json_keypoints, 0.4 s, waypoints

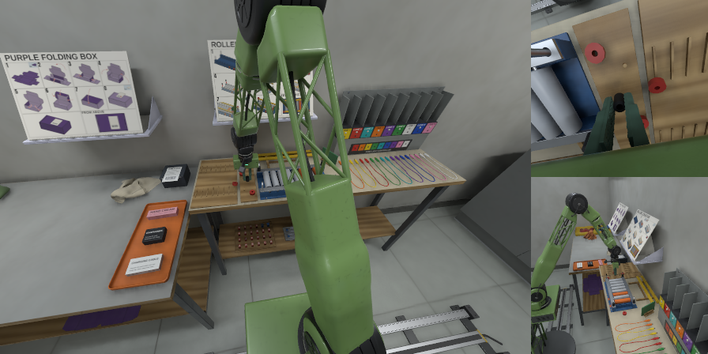R 680 175 34, 0 1 -100, 0 100 1, 17. Base. Camera 23 182 627, 74 -11 -66, -15 -99 0
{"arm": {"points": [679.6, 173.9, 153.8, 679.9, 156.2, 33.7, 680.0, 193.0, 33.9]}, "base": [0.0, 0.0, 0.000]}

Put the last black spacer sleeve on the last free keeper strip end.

{"arm": {"points": [592.9, 110.7, 244.9, 593.0, 96.8, 124.9, 593.1, 125.9, 125.0]}}
